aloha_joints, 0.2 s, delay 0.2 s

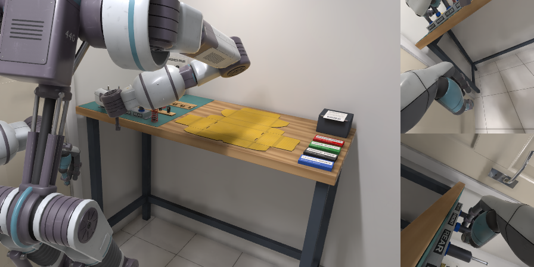R joints 99 21 -122 123 -33 -81 28, 602 118 918, 98 -12 -13, 13 99 6, 14, tips 21 39 153, 34 73 155, 9 74 154. L joints -22 25 -17 141 -16 -58 36, 274 169 688, 0 0 -100, -100 0 0, 20, tips 22 -38 153, 30 -78 154, 6 -78 154. Torso joints 472. Base. Camera -753 -479 1333, 92 16 -36, 19 -98 6
[-0.384, 0.441, -0.294, 2.455, -0.285, -1.018, 0.626, 0.17, 0.022, -0.038, 0.153, 0.030, -0.078, 0.154, 0.006, -0.078, 0.154, 1.725, 0.375, -2.123, 2.152, -0.578, -1.417, 0.490, 0.12, 0.021, 0.039, 0.153, 0.034, 0.073, 0.155, 0.009, 0.074, 0.154, 0.472, 0.000, 0.000, 0.000]

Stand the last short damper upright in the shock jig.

[-0.384, 0.441, -0.294, 2.454, -0.285, -1.018, 0.626, 0.17, 0.022, -0.038, 0.153, 0.030, -0.078, 0.155, 0.006, -0.079, 0.154, 1.718, 0.375, -2.124, 2.144, -0.586, -1.414, 0.493, 0.00, 0.025, 0.063, 0.146, 0.031, 0.058, 0.149, 0.008, 0.066, 0.150, 0.472, 0.000, 0.000, 0.000]
